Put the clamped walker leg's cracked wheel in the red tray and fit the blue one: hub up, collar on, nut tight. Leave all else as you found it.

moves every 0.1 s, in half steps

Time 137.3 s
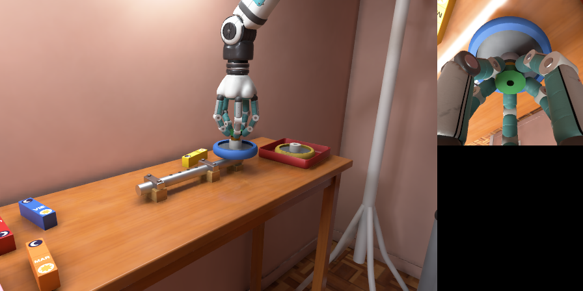C518 R513552450500600500560500420032t500477647i523492647m514519648r485520647l477493647e571421401

Rt500511495i485505493m491487492r510486492l513504493
Rt500519490i474508485m485479485r516478485l523508485
R503498500500510500500i476508486r515480486l522507486
R502498499500548500500t500517491
R503498497500586500500
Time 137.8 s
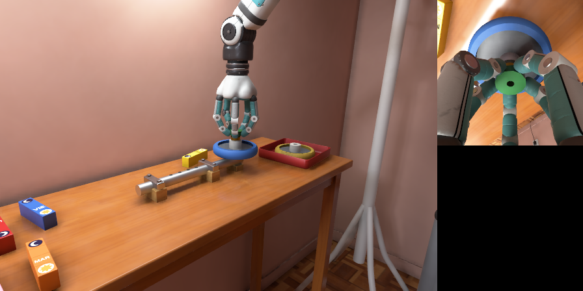C518 R513552450500600500540500408028t500479646i521492646m513518646r486518647l479494646e571421401

R504498499500604500500i478509487l521505488
R504498499500606500500t500519490i475510484m484479484r517479484l524506485
R502498499501606502500t500521488i472511481m482476481r519476481l527507482
R502498499501606502500t500523487i470512479m481474479r520474479l529508480
R502498499498606501500l529507480
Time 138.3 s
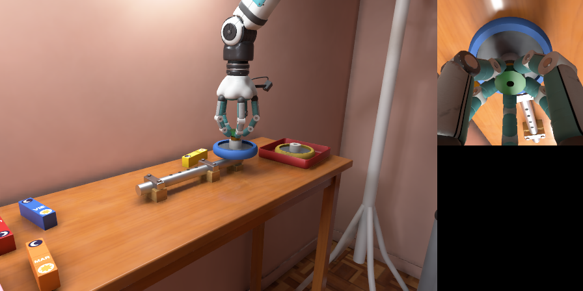C518 R513552450500600500446500416027t500479646i521492646m513517646r486518646l479494646e571421401

R502498499498606501500
R502498499500606500500t500523486
R502498499500606500500
R502498499500606500500
R502498499500602500500
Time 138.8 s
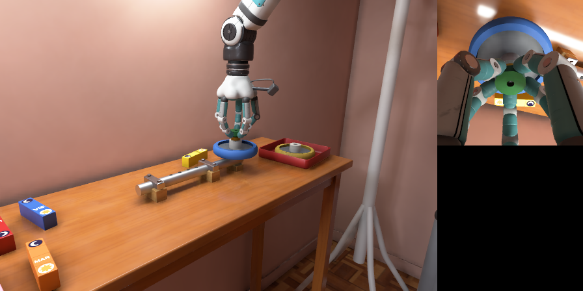C518 R513552450500600500400500497027t500479646i521492646m513517646r487518646l479494646e571421401

R502498499500586500500t500520489i474512483m482478483r518478483l526505484
R502496499500570500500t500522487i472513480m481476480r519476480l529505481
R502496499500564500500t500523486i471514479m480475479r519474479l530505480
R502498499500562500500
R502496499500562500500i471515479m479476479l530504480
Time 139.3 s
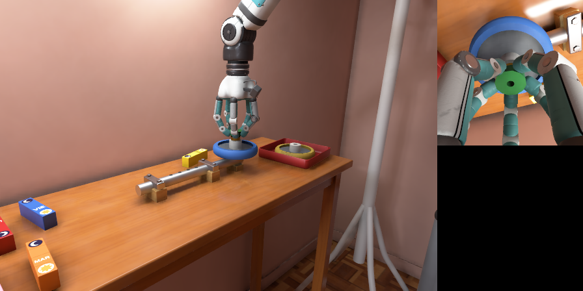C518 R513552450500600500415501552027t500479646i521491646m514516646r488518646l479495646e571421401

R502496499500562500500
R502496499500562500500
R502496499501556502500i472518479m476477479r516473480l531501480
R502496499501536502500t500522487i472520479m475478479r514472480l531499481
Ri473522479m473479479r513471480l531496481
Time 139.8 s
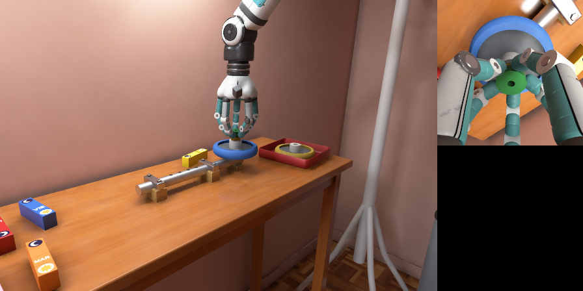C518 R514552450500600500448500586027t500479646i520489646m517515646r491520646l479497645e571421401

hold
Ri473523479m473480479r512470480l532495481
Rt500516492i480517486m480484486r511479487l524497487
Rt500505498i494505497m494495497r503493497l507499497
Rt500499500i500499500m501500500r501500500l500501500
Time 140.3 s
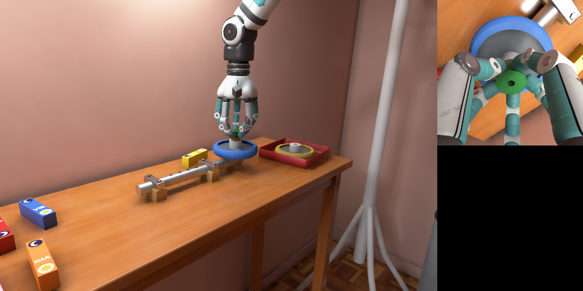C518 R514552450500600500448500586028t500479646i521489647m517515647r491520646l479497646e571421401

Rr500501500l499500500
Rt500500499i500500499m500501499r499500499
Rt500500499i501501499r499500499l500499499
Rt500497499i503500499m501503499r498502499l498498499
Rt500492500i508500500m502507500r494505500l494495500
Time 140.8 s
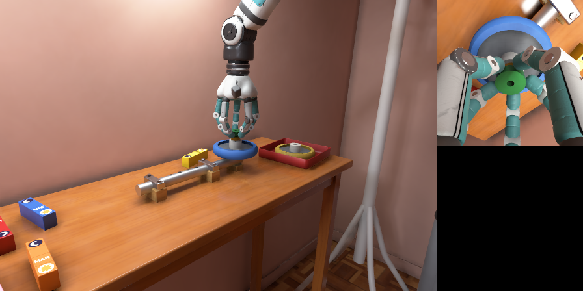C518 R513552450500600500449500586033t500476646i523488646m518517646r489523646l476497646e571421401

Rt500490500i509501500m502509500r492505500l491492500
Rt500493501m501507501l493494501
Rt500497501i503502501l497497501
Rr498500501
Rm500501500r499500500
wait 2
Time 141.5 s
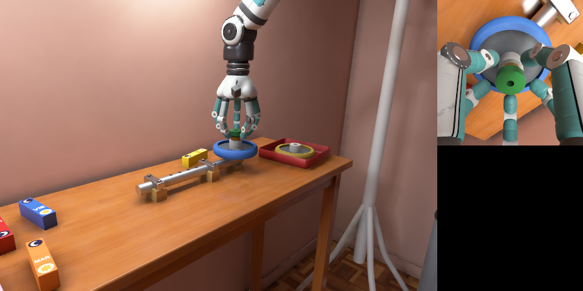C518 R513552450500600500449500586050t500467647i531490647m520526647r481527646l468490647e571421401

R502474499t500499500i502500500m501502500r499501500l499499500
R503446497t500495500i505498500m503505500r497504500l495498500
R511420491503500503500t500492500i508497500m505507500r495507500l492497500
R524412482505500506500t500490500i510497500m506509500r494508500l490496500
R541420469510500512500t500489500i511497500m506509500r493509500l489496500
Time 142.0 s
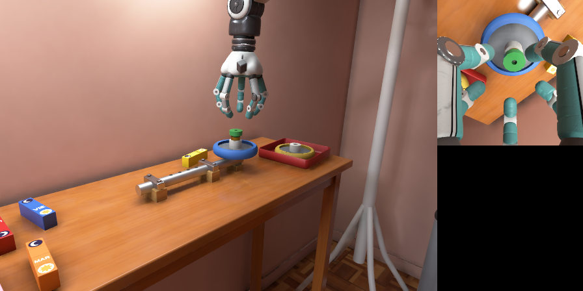C518 R516535448496600503449495586069t500457647i540487647m525534647r475534646l460487647e576408397

R557436453514500517500t500491500i510497500m505508500r494508500l491497500
R567448443518500522500l494498500
R571454439521500522500m502503500
R565464447518500519500
R549474459513500515500
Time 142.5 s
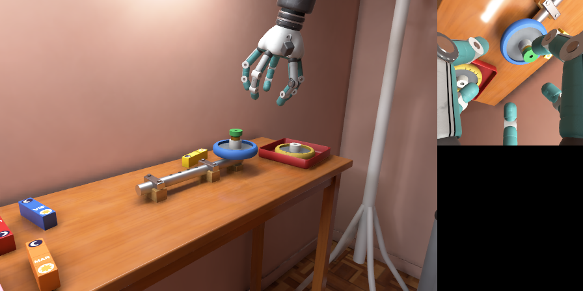C518 R532523434478595520453472583084t500450647i548485647m529541647r471541646l453484647e591383384

R529486479
R512496493501500502500
hold
hold
hold
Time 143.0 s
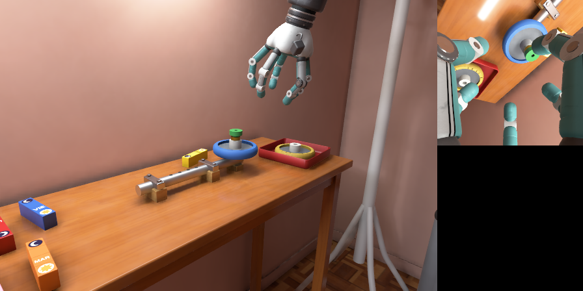C518 R534522432476595521453470583084t500450647i548485647m529541647r470541646l452484647e594380381

hold
hold
hold
hold
hold
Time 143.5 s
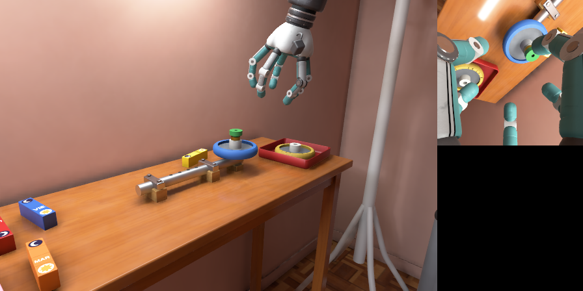C518 R534522432476595521453470583084t500450647i548485647m529541647r470541646l452484647e594380381

hold
hold
hold
hold
hold
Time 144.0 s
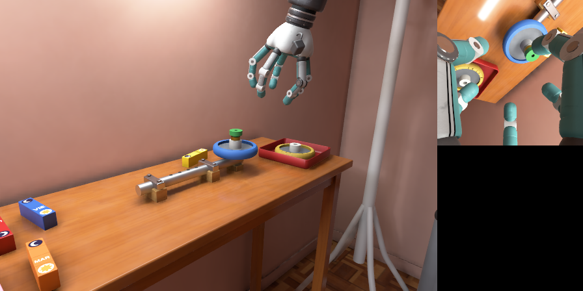C518 R534522432476595521453470583084t500450647i548485647m529541647r470541646l452484647e594380381

done
